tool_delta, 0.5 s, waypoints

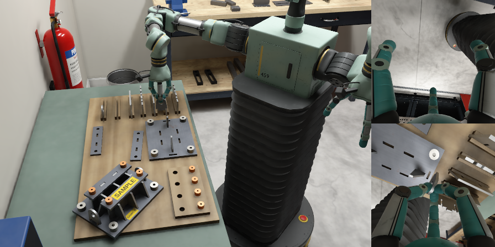R -106 774 1213, 0 100 -7, -6 7 100, 1, tips 0 -10 145, 6 6 143, -5 6 143. L 458 567 761, 0 100 0, -76 0 65, 142, tips 0 82 147, 71 -41 147, -71 -41 147. Base. Camera 1753, 0 60 80, 100 1 0

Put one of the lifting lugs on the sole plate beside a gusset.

R480493541500499490509t500519488i481487485m519486484 L500501500 B500500500
